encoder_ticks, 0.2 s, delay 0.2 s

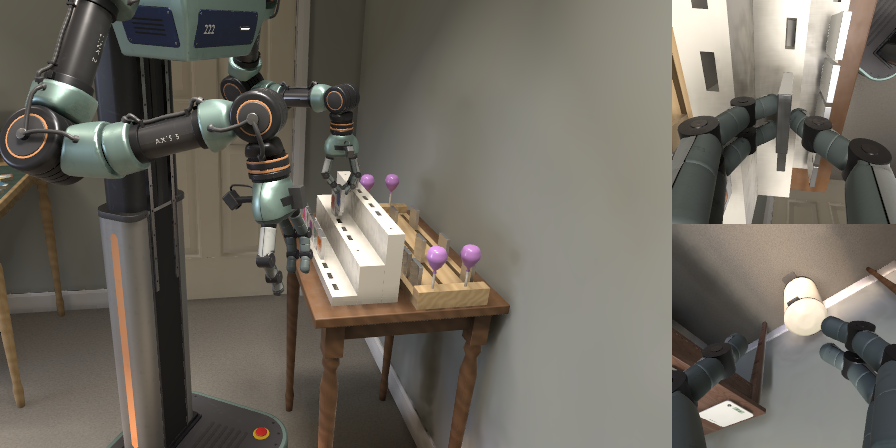R joints -8 32 120 30 -96 -75, 411 -338 265, 21 0 -98, 0 100 0, 56, tips 0 -37 145, 12 36 146, -12 36 146. L joints -27 22 126 17 -95 46, 282 306 196, 4 3 -100, -84 -54 -5, 5, tips 0 11 145, 12 -11 147, -12 -11 146. Torso joints 928. Base. Camera 692 -994 630, -28 89 -37, 94 33 6
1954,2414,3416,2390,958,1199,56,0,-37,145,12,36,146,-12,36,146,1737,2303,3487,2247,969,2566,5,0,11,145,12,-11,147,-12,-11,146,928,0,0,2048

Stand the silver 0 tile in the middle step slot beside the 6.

1954,2413,3416,2389,958,1199,57,0,-37,145,12,37,146,-12,37,146,1741,2280,3481,2222,967,2550,0,0,1,140,12,-2,143,-12,-2,143,928,0,0,2048
